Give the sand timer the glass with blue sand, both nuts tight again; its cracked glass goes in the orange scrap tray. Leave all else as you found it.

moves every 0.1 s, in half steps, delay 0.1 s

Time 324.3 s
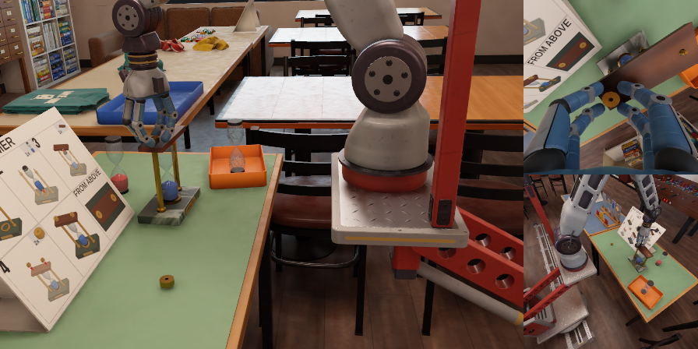C523 R439586517500600500551500586019t518483646i518518647m482517647r482483647e503457497

R500500500500374500500
R500500500500374500500
R500500500500374500500
R500500500500374500500
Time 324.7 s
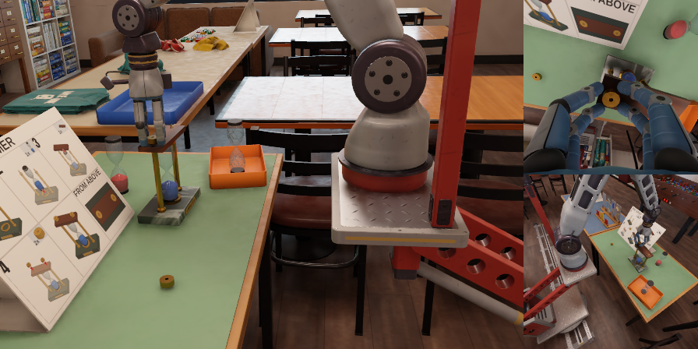C523 R439586517500600501464500593019t518483646i518518647m482517647r482483647e503457497

R500500500500374500500
R500500500498374499500
R500500500498374499500
R500500500500374500500
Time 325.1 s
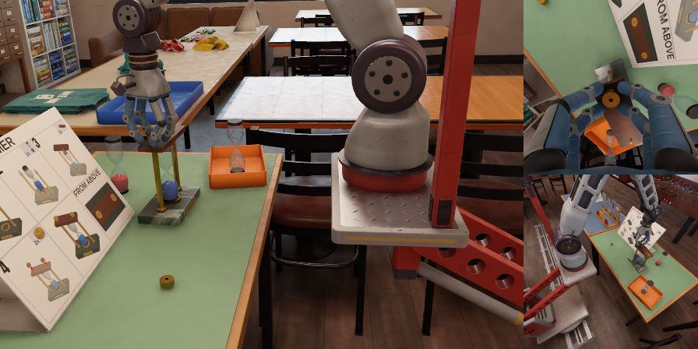C523 R439586517500600500405500530019t518483646i518518647m482517647r482483647e503457497

R500500500500374500500
R500500500500374500500
R500500500500374500500
R500500500500374500500
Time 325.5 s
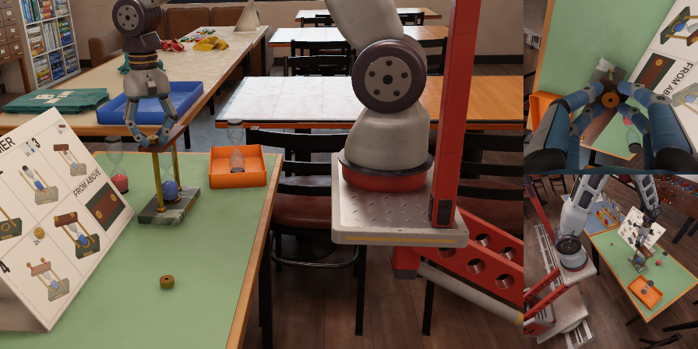C523 R439586517500600500417500444019t518483646i518518647m482517647r482483647e503457497

R500500500500374500500t500501500i500498500m500498500r500502500
R500500500500374500500t500505500i500495500m500495500r500505500
R500500500500374500500m500495500
R500500500500374500500t500505500i500495500m500495500r500505500
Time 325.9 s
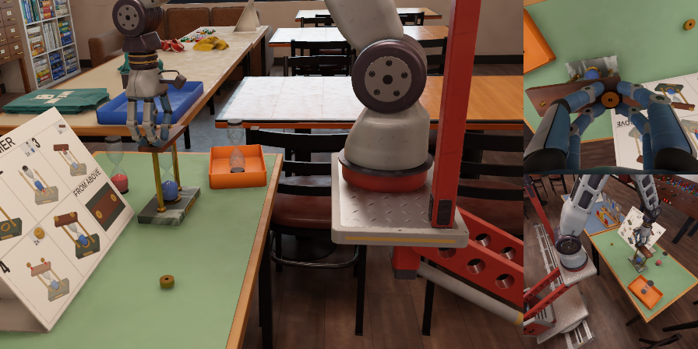C523 R439586517500600500492500400014t518485646i518515647m482514647r482485647e503457497

R500500500500374500500t500505500i500495500m500495500r500505500
R500500500500374500500t500505500i500495500m500495500r500505500
R500500500500384500500t500505500i500495500m500494500r500505500
R500500500500424500500t500505500i500495500m500494500r500506500
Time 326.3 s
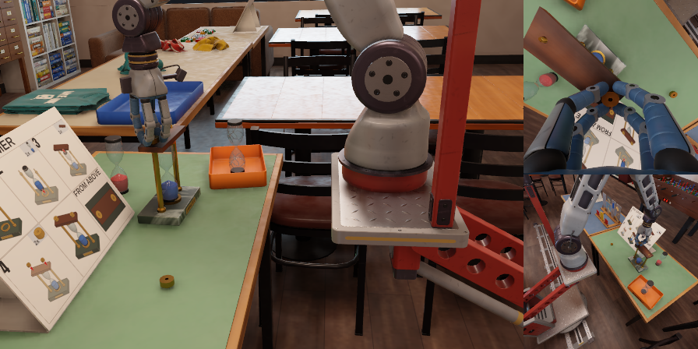C523 R439586517500600500573500431002t518492646i518510647m482509647r482491647e503457497

Rt499500500i500498499m500498499r500502499
Rt500503498i500494497m500494497r500507497
Rt500502498r500506497
R500500500500508500500t500504498i500493497m500493497r500507497
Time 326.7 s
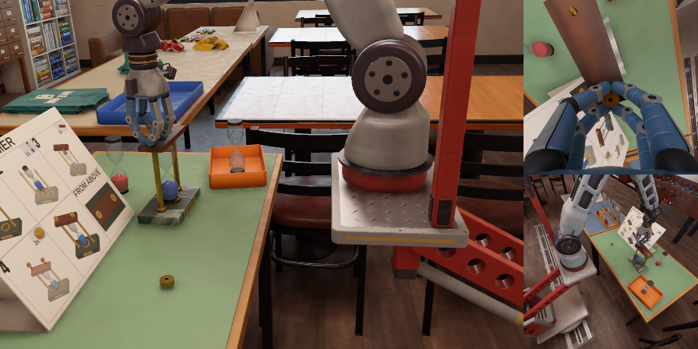C523 R439586517500600500586500449000t519494646i518507646m482507647r482492647e503457497

R500498500500550500500t499503499i500494498
R500498500500594500500
R500500500500620500500
R500500500500626500500t500505498i500494497m500493497r500507497
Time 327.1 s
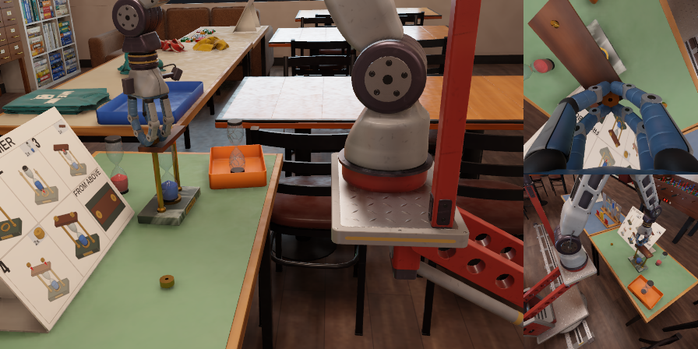C523 R439586517500600500556500417000t519493646i518506646m482506647r482494646e503457497

R500500500500626500500i500493497m500492497
R500498500500626500500m500491496r500508496
R500498500500626500500t500506498i500492497
R500500500500626500500
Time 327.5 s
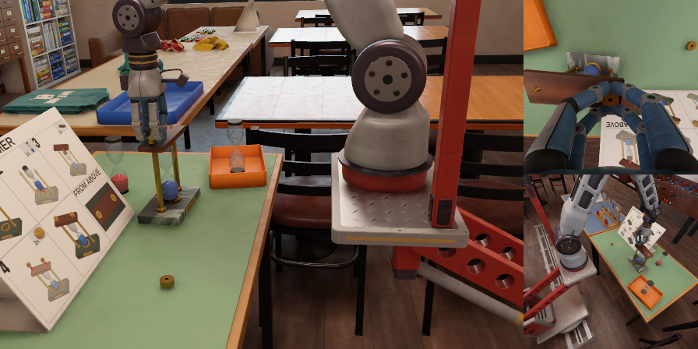C523 R439586517500600500471500404000t519494646i518506646m482506647r482494646e503457497

R501500498500626500500
R501498498500626500500
R501498498500626500500
R500500500500626500500
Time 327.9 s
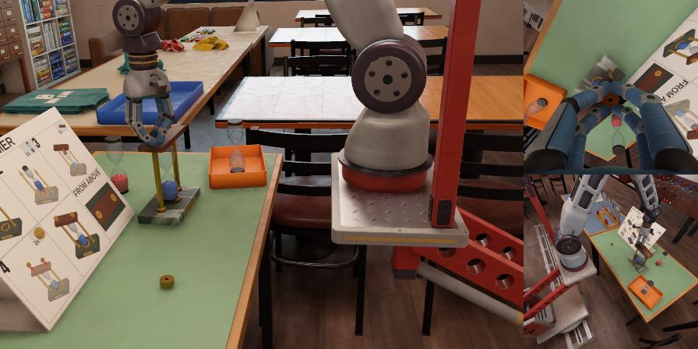C523 R439586517500600500407500463000t519494646i518506646m482506646r482494646e503457497

R501500498500626500500
R501498498500626500500
R501498498500626500500
R501498498500626500500
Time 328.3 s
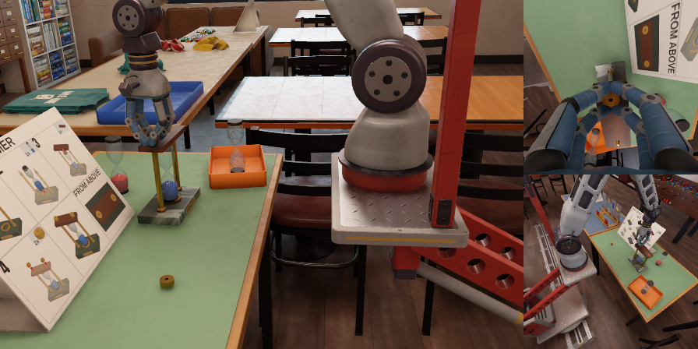C523 R439586517500600500413500550000t519494646i518506647m482506647r482494646e503457497

R500500500500626500500
R500500500500626500500
R500498500500628500500r500506498
R501498498500628500500m500493497
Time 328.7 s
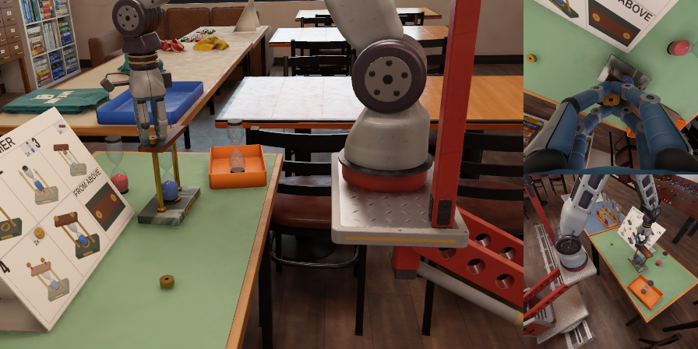C523 R439587517500600500485500599000t519496646i518504646m482504646r482496645e503457497

R501498498500626500500t499504498
R501498498500626500500
R500498500500626500500
R500498500500626500500
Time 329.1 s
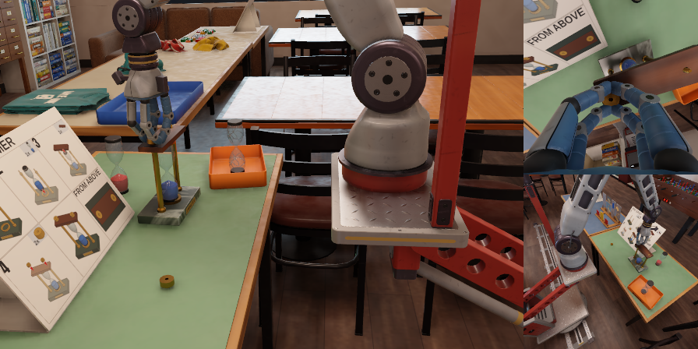C523 R439587517500600500568500573000t519496646i518504646m482504646r482497646e503457497

R500498500500626500500t499500499i500498498m500498498r500501498
R501498498500618500500t499492500i500506500m500506500r500493500
R501498498500576500500t499488501i500512501m500512501r500487501
R500498500500530500500t500488501i500513501m500513501r500487501
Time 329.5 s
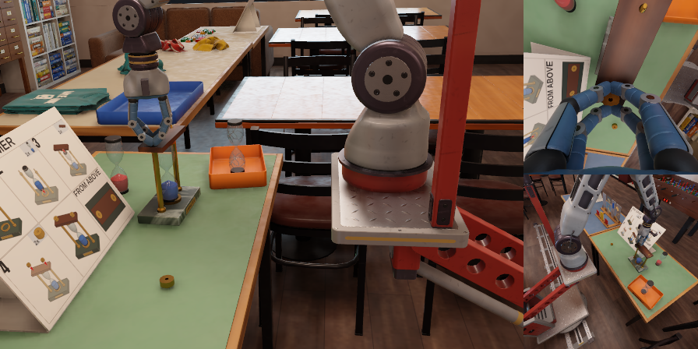C523 R439587517500600500600500498000t519492645i518506645m482506645r482494645e503457497

Rt500491501i500512501m500511501r500488502
R500500500t500497500i500505500m500505500r500495500
R500500500501492498500i500501500m500501500r500499500
R500500500500450500500t500501500r500501500
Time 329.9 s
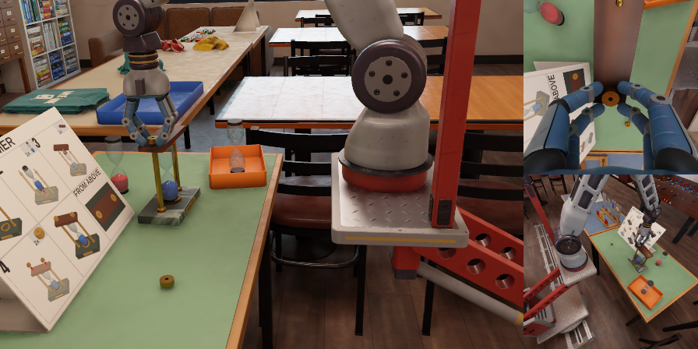C523 R439586517500600500600500493021t518482647i518518646m482518646r482482646e503457497

R498500499500404500500t500501500
R500500500500380500500
R500500500500376500500
R500500500500374500500
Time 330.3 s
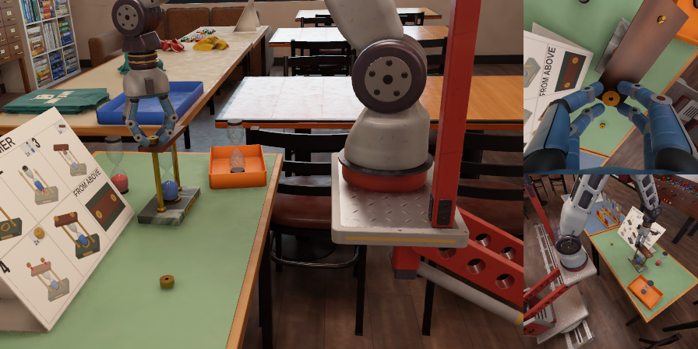C523 R439586517501600500583500556019t518483647i518517646m482517646r482483647e503457497

R500500500499374502500
R500500500499374502500
R500500500500374500500
R500500500500374500500
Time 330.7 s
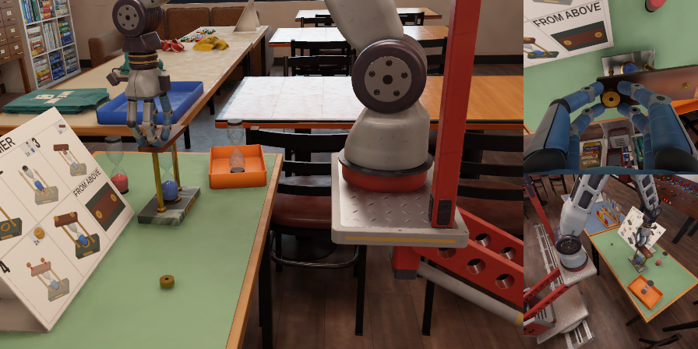C523 R439586517500600500508500600019t518483647i518517646m482517646r482483647e503457497

R500500500500374500500
R500500500500374500500
R500500500500374500500
R500500500500374500500
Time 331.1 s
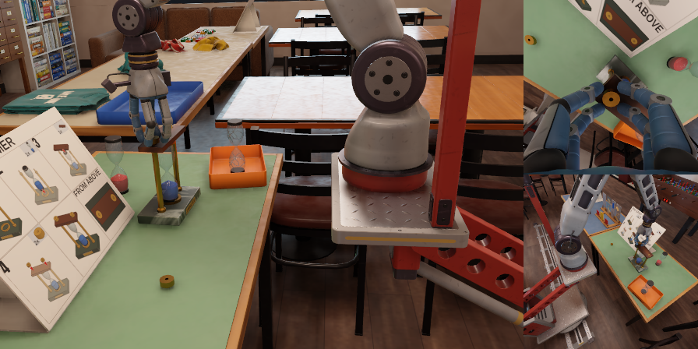C523 R439586517500600500427500568019t518483647i518517646m482517646r482483647e503457497

R500500500500374500500
R500500500500374500500
R500500500500374500500
R500500500500374500500
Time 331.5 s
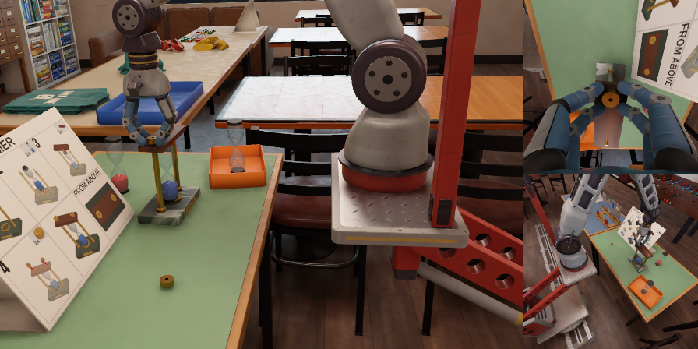C523 R439586517500600500401500486019t518483647i518517646m482517646r482483647e503457497

R500500500500374500500
R500500500500374500500
R500500500500374500500t500502500i500499500m500499500r500502500
R500500500500374500500t500505500i500496500m500496500r500505500
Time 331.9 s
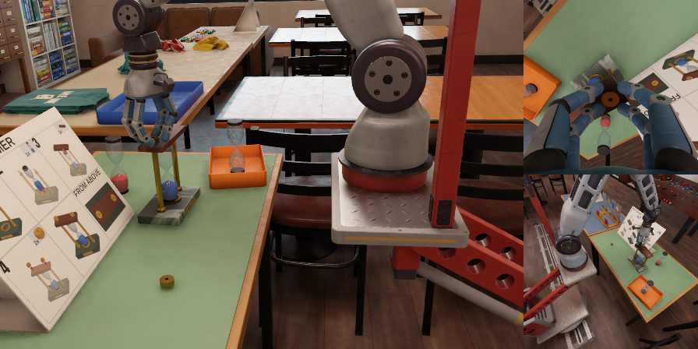C523 R439586517500600500450500414019t518483647i518517646m482517646r482483647e503457497

R500500500500374500500
R500500500500374500500t500505500i500496500m500496500r500505500
R500500500500374500500t500505500i500496500m500496500r500505500
R500500500500374500500t500505500i500496500m500496500r500505500
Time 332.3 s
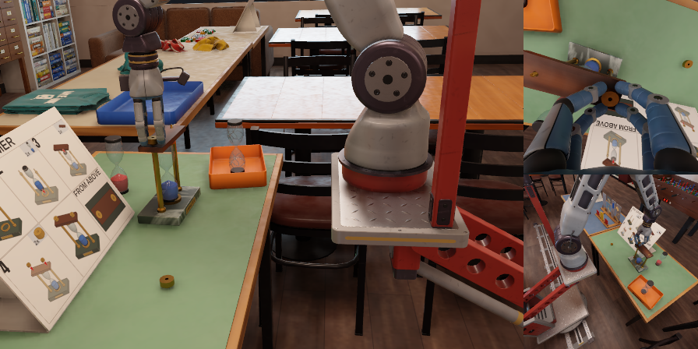C523 R439586517500600500536500407009t518489647i518513646m482513646r482488647e503457497

R500500500500384500500t500505500i500495500m500496500r500505500
R500500500500424500500t500505500i500495500m500496500r500505500
Rt500499500i500495500m500496500r500501500
Ri500499500m500496500
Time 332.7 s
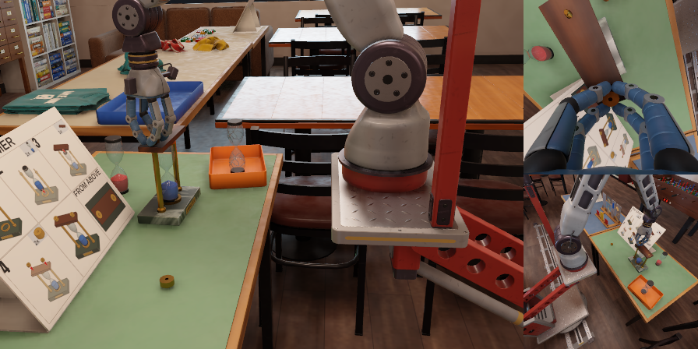C523 R439586517500600500586500449000t519495647i518509647m482509646r482492647e503457497

R500500500502500501500t500501500i500498499m500499500r500503499
Rt500506498i500494497m500495497r500509496
R498500499500500500500t500508497i500491496m500493496r500511495
Rt499506497i500492496m500494497r500509496
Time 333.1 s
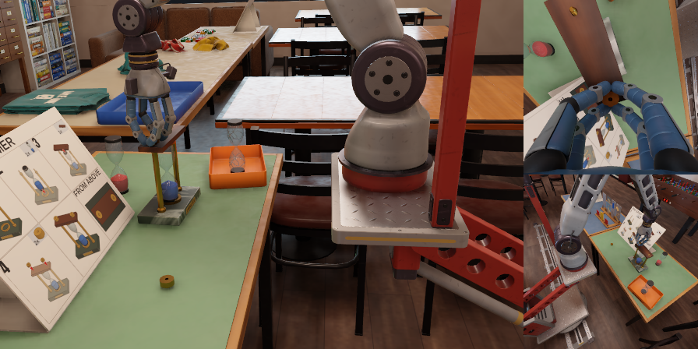C523 R439586517500600500586500450000t519495647i518508647m482507646r482493647e503457497

Rt499504498i500494497m500496498r500506497
R500500500500508500500t499505498i500493497m500495498r500507497
R500500500500550500500i500492497m500494498r500508497
R500500500500596500500
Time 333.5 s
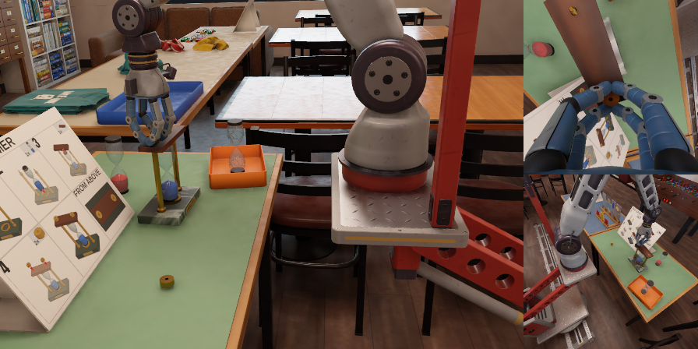C523 R439586517500600500584500445000t519495646i518508646m482507646r482494646e503457497

R501500498500620500500
R501500498500624500500m500493497
R500500500500626500500
R500500500500626500500t500506497
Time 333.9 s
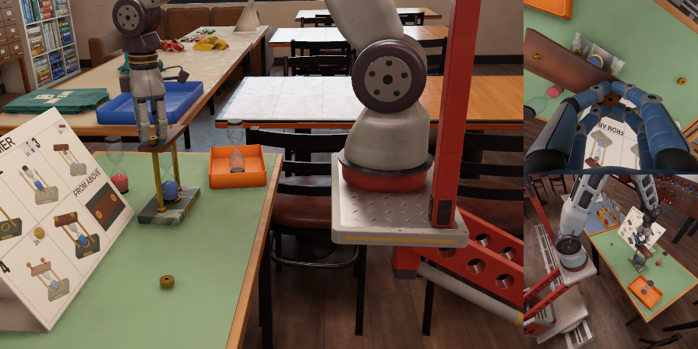C523 R439586517500600500515500401000t519495647i518507646m482507646r482495646e503457497

R500500500500626500500
R501500498500626500500
R501500498500626500500
R501498498500626500500
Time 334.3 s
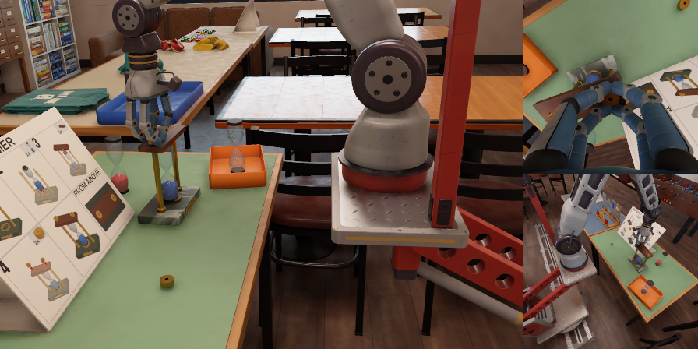C523 R439587517500600500432500426000t519495646i518507646m482505645r482496646e503457497

R501498498500626500500
R501498498500626500500r500506497
R501500498499626502500
R500500500499626502500
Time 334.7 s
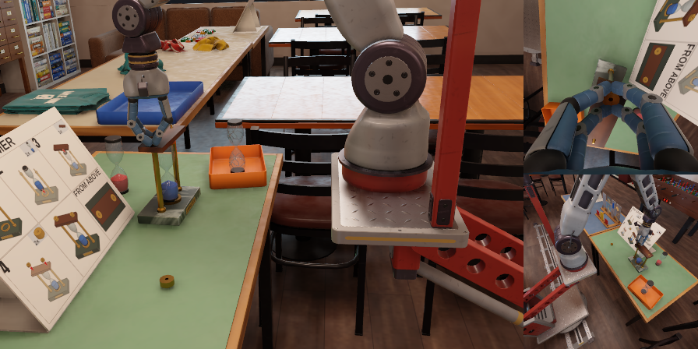C523 R439586517500600500400500507000t519495646i518507646m482505645r482497646e503457497

R500498500500626500500
R498498499500626500500
R499498497500626500500
R500498500500626500500
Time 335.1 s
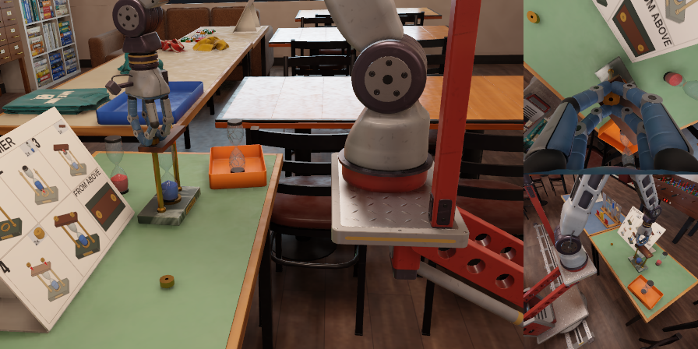C523 R439587517500600500443500582000t519495646i518507646m482505645r482497645e503457497

R500498500500626500500
R500498500500626500500t499505498i500493497m500495498r500504498
R498498499500626500500i500495498m500495498r500503499
R500500500500618500500
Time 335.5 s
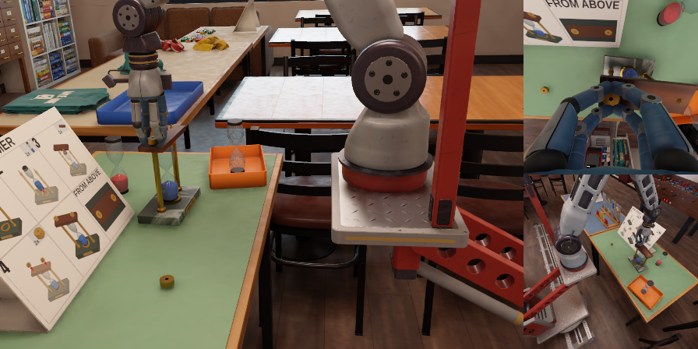C523 R439586517500600500528500596000t519496646i518504645m482506646r482499644e503457497

R500500500500576500500
R500500500500532500500i500497499m500494498
Ri500496498m500492497r500501499
Rt500507497
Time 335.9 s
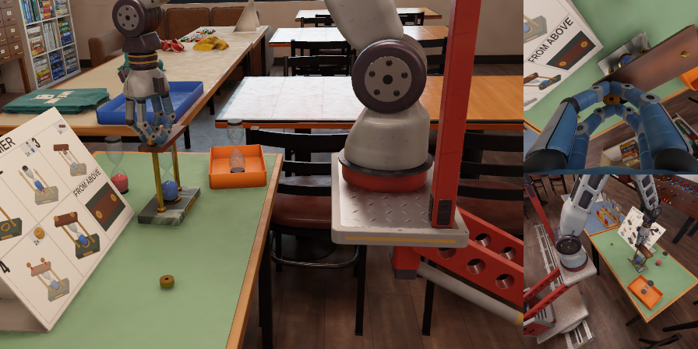C523 R439586517500600500567500574000t519494647i518504645m482509647r482501644e503457497

R502500501500498500500t500506498m500493497
R500500500500490500500t500502499i500499499m500498499
R500500500500480500500t500500499i500501500m500501500r500500501
R500500500500480500500t500500499
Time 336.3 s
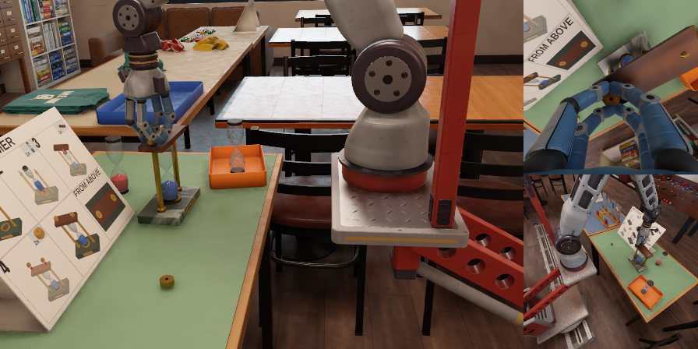C523 R439587517500600500563500577000t519492647i518505645m482509647r482501644e503457497

R502502501500488500500i500501500m500500499r500499500
R502502501500494500500t500500499i500501500m500500499r500499500
R500500500t500498500i500504500m500501499r500496500
R500492500t500494500i500509501m500504500r500489501
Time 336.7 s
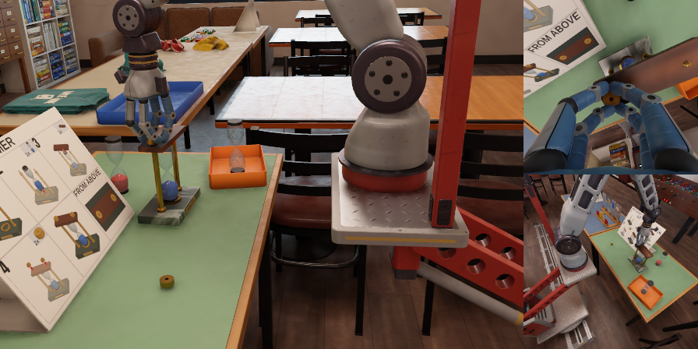C523 R439586517500600500556500583000t519491647i518505645m482513647r482499644e503457497

R500482500t500492500i500515501m500507500r500481502
R501466498500500500500t500490500i500521502m500510500r500474503
R500460493500492500500t500492500i500514501r500482502
R503464475500462500500i500505501m500504500r500493501
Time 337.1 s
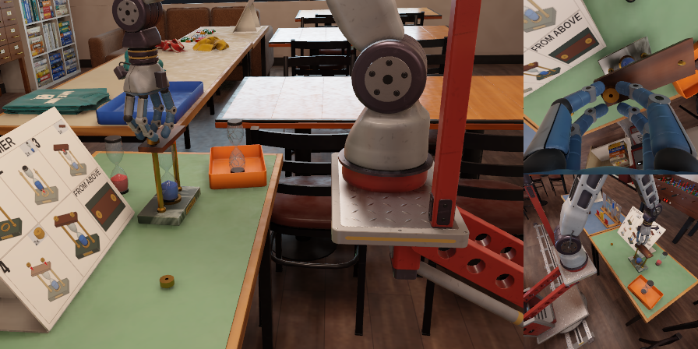C523 R439582517500600500556500583024t519481647i518521647m482520647r482480646e507455496

R507478454500430500500i500499500r500500501
R510500432500406500500i500497500m500499500
R512518419500394500500t500502500m500497500r500501500
R516536406500390500500t500501500m500498500r500501500
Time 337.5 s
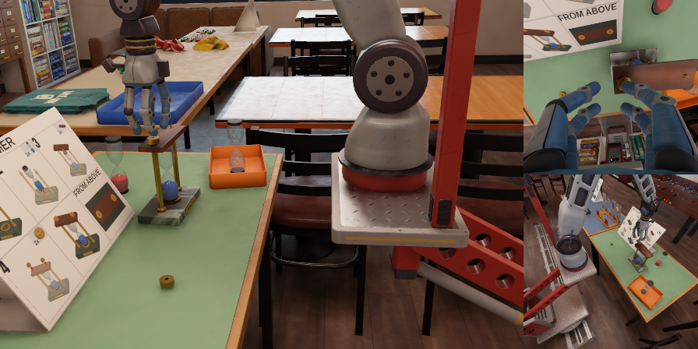C523 R441579506500600500507500600029t519478647i518523647m482522647r482477647e509453490

R519548402500388500500t500505498i500494498m500493498r500507498
R517562398500388500500t500501500i500498500m500499500r500503500
R517568398498390499500
R520574400498392499500
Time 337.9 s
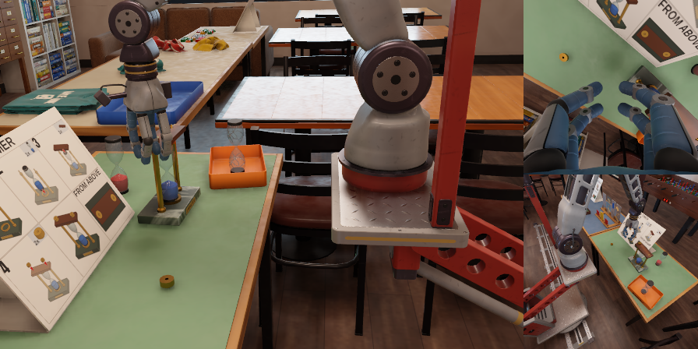C523 R444590486500600501433499574022t519481646i518519646m482518646r482481646e504455481

R522578401498392499500m500501500
R521580405499390502500
R521580413499388502500
R519576423497388501500
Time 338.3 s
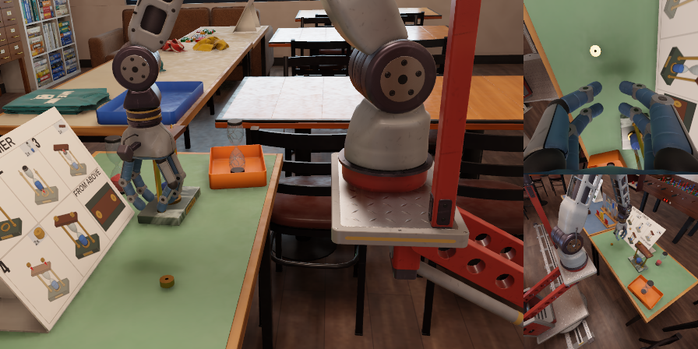C523 R449606466500600501400500505024t519480647i518520647m482520647r482480647e494462470

R518572435498392499500
R514562451500414500500
R511550466500440500500
R505530482498468499500
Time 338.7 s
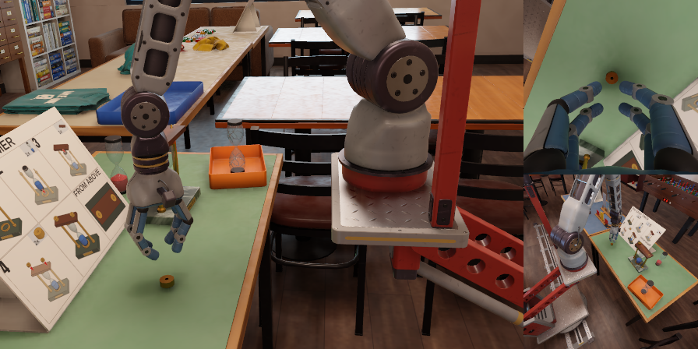C523 R452620453500600501419500441024t519480647i518520647m482520647r482480647e486471461

hold
hold
hold
R501522503
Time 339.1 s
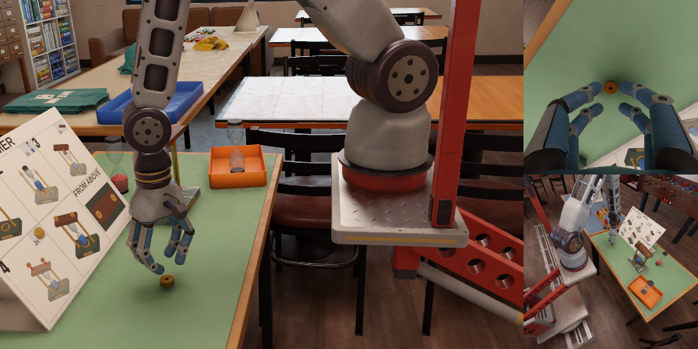C523 R452623452501600500425500434024t519480647i518520647m482520647r482480647e485472461

R501542503t500502500i500498500m500498500r500502500
R500550500t500506500i500495500m500495500r500505500
R500538500i500495500m500495500r500505500
R500530500t500506500i500495500m500495500r500505500
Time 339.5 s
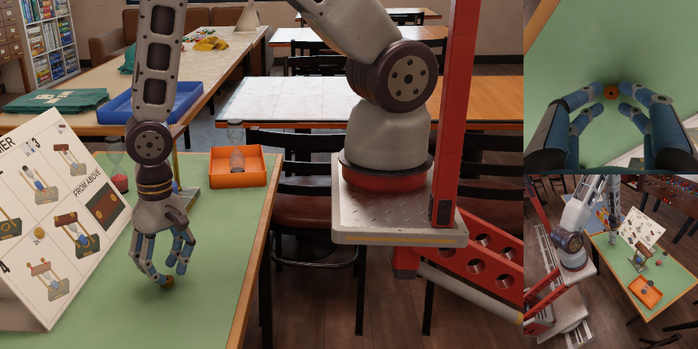C523 R452630452501600500425500434018t519484647i518518647m482517647r482483647e479478459

R500522500t500506500i500494500m500495500r500506500
Rt500506500i500495500m500495500r500505500
R500504500t500506500i500494500m500495500r500506500
Rt500506500i500494500m500495500r500506500
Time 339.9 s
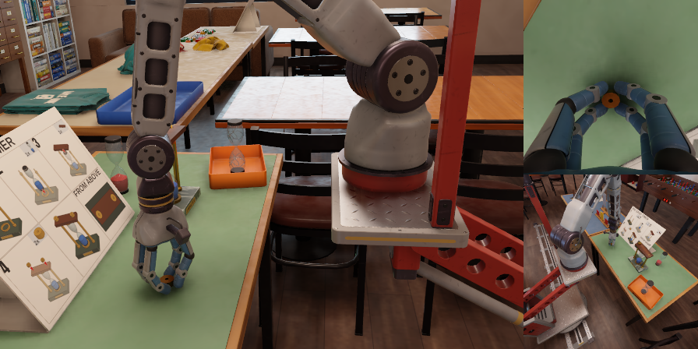C523 R452634452501600500425500434004t519491647i518511647m482511647r482489647e477480459

Ri500494500m500495500r500506500
Rt500502499i500498499m500498499r500502499
Rt500505497i500493496m500493496r500506496
Rt499506496i500491495m500491495r500508495
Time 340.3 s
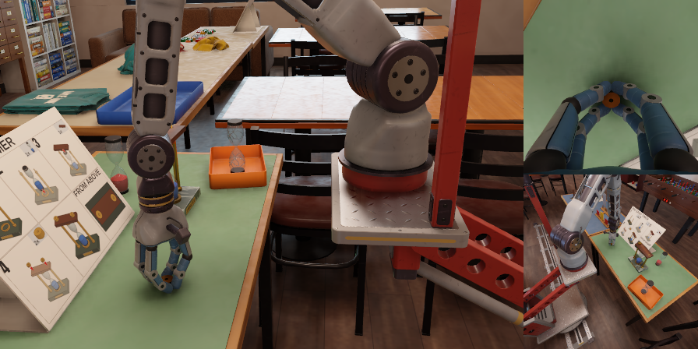C523 R452634452501600500425500434000t519494647i518508647m482509647r482492647e477480459

R500500500t499506497i500491496r500508496
R500492500m500493497
R500484500
R500476500
